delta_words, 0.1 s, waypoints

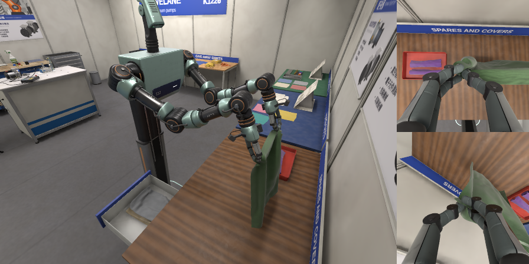R 226 469 529, 34 91 -23, -5 26 96, 0, tips 0 -6 146, 12 6 147, -12 5 147. L 383 469 755, 34 91 -23, -57 0 -82, 0, tips 0 6 146, 12 -6 146, -12 -8 148. Base. Camera 1716, -1 55 84, 100 2 0

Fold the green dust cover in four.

R right 0 ccw 1t500527483i500480489m500479489 L right 0 tipaway 0t500471482i500520489m500523488 B499500500
